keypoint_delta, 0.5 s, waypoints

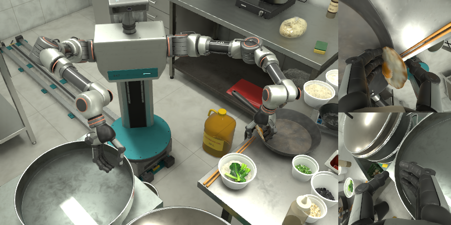R -192 953 724, 36 73 -59, -90 43 -1, 24, tips 0 -22 145, 23 20 147, 0 20 147, -23 20 147. L 392 1101 998, -9 100 -1, -98 -10 -15, 53, tips 0 35 145, 23 -35 147, 0 -35 146, -23 -35 147. Base. Camera 1139, 0 69 72, 100 0 0

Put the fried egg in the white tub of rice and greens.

R500500500504497500496501500t500500499i500500500m500500500r500500500 L494493498526504506493496501t500490500i500509500m500508500r500508500 B500500500
